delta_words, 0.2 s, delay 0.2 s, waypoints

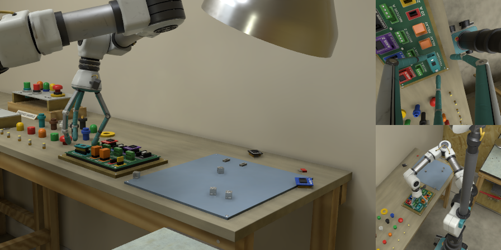R -307 362 1398, -13 98 -12, -99 -13 3, 71, tips 0 -41 199, 37 21 200, -36 21 199. Base. Camera 418, 0 22 98, 100 -2 0

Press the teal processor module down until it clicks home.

R right 6 up 3 away 9 tipaway 8 ccw 19 tipright 6 open 1t500501500i500500500m500500500 B500500500
